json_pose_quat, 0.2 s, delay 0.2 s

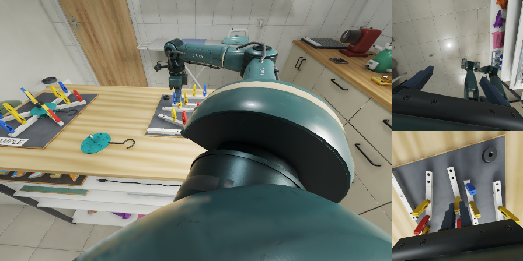R 391 -575 81, 1 0 -100, 35 -94 1, 11. L 292 320 165, 0 0 -100, 0 -100 0, 110. Base. Head -65 45. Camera 64 -73 458, 30 -64 -70, -90 -43 0
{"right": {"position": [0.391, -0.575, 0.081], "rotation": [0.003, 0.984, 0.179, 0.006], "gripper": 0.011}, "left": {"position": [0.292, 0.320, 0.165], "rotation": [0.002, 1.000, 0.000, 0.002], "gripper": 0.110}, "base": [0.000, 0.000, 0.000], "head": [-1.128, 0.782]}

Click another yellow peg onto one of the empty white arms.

{"right": {"position": [0.390, -0.575, 0.058], "rotation": [0.002, 0.984, 0.179, 0.004], "gripper": 0.000}, "left": {"rotation": [0.002, 1.000, 0.000, 0.001]}}
